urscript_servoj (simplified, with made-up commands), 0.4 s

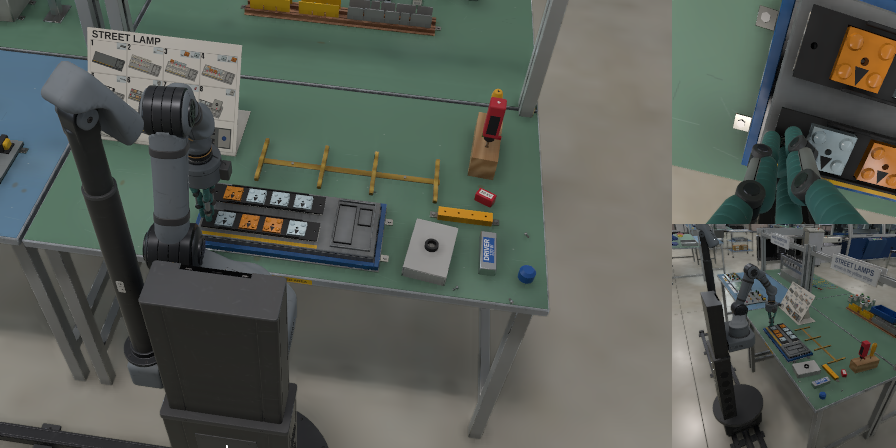R joints -71 66 15 130 -11 40 116, 381 168 67, 0 0 -100, 85 -52 0, 7. Torso joints 688. Base. Camera -784 -263 1453, 65 6 -76, 14 -99 3
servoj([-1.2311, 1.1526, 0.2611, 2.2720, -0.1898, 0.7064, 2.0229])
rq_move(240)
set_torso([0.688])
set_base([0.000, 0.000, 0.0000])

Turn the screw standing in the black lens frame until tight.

servoj([-1.3077, 1.2428, 0.2906, 2.2200, -0.1942, 0.7350, 2.4054])
rq_move(211)
set_base([0.000, 0.000, 0.0001])
